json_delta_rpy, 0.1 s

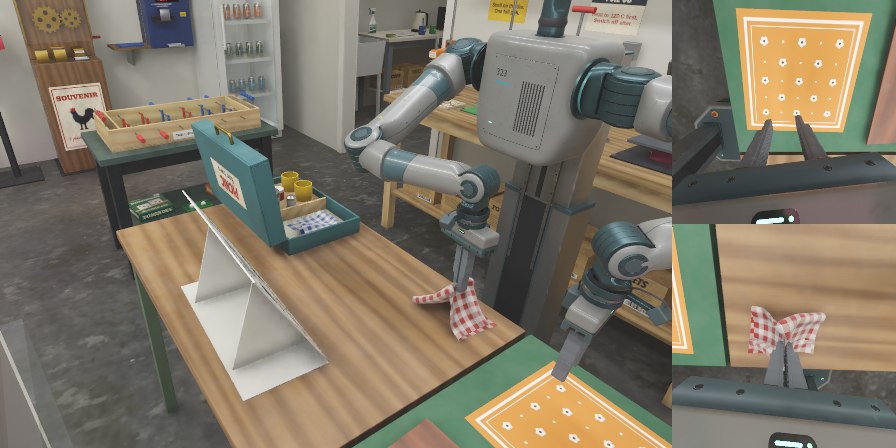R 414 164 881, 0 0 -100, -6 -100 0, 3. L 448 460 902, 0 -8 -100, 98 19 -1, 42. Base. Camera 1138 751 1526, -47 -74 -48, -85 53 2

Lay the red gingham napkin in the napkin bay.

{"right": {"position": {"x": 2.7, "y": -6.6, "z": 19.9}, "rotation": {"roll": -0.1, "pitch": 0.1, "yaw": 2.0}, "grip": 0.04}}
